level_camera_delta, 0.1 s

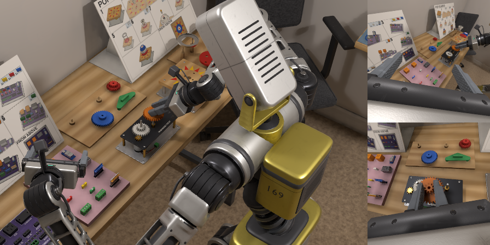R -23 1261 1322, -74 64 21, 27 0 96, 21. L -240 1088 975, 0 36 93, 100 6 -2, 110. Base. Camera 2235, 4 70 71, 100 -5 0

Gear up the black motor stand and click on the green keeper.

R500504499500501499488 L500500500 B500500500
